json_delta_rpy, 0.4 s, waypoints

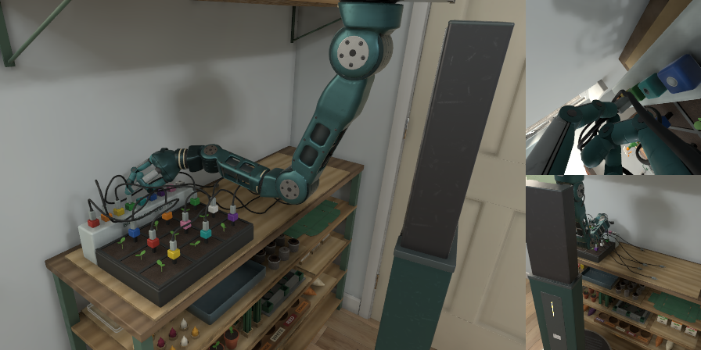R 629 130 1014, 48 72 -49, -84 24 -48, 9, tips 0 -4 148, -18 -11 99, -12 7 151. Base. Camera -101 779 1476, 41 -82 -41, -89 -46 3

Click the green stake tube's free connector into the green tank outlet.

{"arm": {"position": {"x": -1.3, "y": 1.4, "z": -22.2}, "rotation": {"roll": -0.6, "pitch": 1.0, "yaw": 0.2}, "grip": 0.11, "thumb": {"thumb_x": 0.0, "thumb_y": 21.1, "thumb_z": -15.9}, "index": {"index_x": -0.1, "index_y": 0.4, "index_z": 0.0}, "middle": {"middle_x": 21.2, "middle_y": -12.1, "middle_z": -15.1}}}
